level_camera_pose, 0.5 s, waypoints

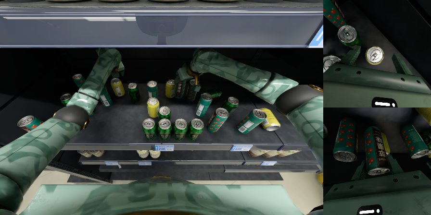R 106 354 490, -23 82 53, -92 -1 -39, 57. L -289 380 563, -33 82 47, 82 0 57, 92. Base. Head 0 50. Camera 524, 0 77 64, 100 0 0
R527589372477582553408499461057 L428595391467582547582500557092 B500500500 E500500

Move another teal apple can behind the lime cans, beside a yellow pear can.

R514594357475582552409499458047 E499500
